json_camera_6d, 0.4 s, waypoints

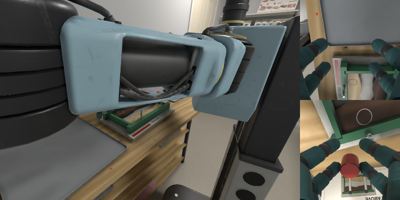R -44 -96 832, -3 92 39, -81 20 -55, 23, tips 19 -20 131, 19 20 131, -19 20 131, -19 -21 131. L -172 29 439, -4 92 39, -79 -27 56, 56, tips 19 36 131, 19 -36 131, -19 -36 131, -19 36 131. Base. Camera 376, 4 -92 -39
{"right": {"position": [-0.044, -0.096, 0.832], "rotation": [0.585, 0.336, -0.738, -0.810, 0.204, -0.549], "gripper": 0.023, "thumb": [0.019, -0.020, 0.131], "index": [0.019, 0.020, 0.131], "middle": [-0.019, 0.020, 0.131], "ring": [-0.019, -0.021, 0.131]}, "left": {"position": [-0.172, 0.029, 0.439], "rotation": [-0.617, 0.286, -0.734, -0.786, -0.266, 0.557], "gripper": 0.056, "thumb": [0.019, 0.036, 0.131], "index": [0.019, -0.036, 0.131], "middle": [-0.019, -0.036, 0.131], "ring": [-0.019, 0.036, 0.131]}, "base": [0.000, 0.000, 0.000]}

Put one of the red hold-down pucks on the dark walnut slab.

{"right": {"position": [-0.097, -0.054, 0.729], "rotation": [0.551, 0.345, -0.760, -0.834, 0.187, -0.519], "gripper": 0.024, "thumb": [0.019, -0.020, 0.131], "index": [0.019, 0.020, 0.131], "middle": [-0.019, 0.016, 0.131], "ring": [-0.019, -0.016, 0.130]}, "left": {"position": [-0.172, 0.029, 0.439], "rotation": [-0.617, 0.291, -0.731, -0.787, -0.265, 0.558], "gripper": 0.057, "thumb": [0.019, 0.036, 0.131], "index": [0.019, -0.037, 0.131], "middle": [-0.019, -0.036, 0.131], "ring": [-0.019, 0.036, 0.131]}, "base": [0.000, 0.000, 0.000]}
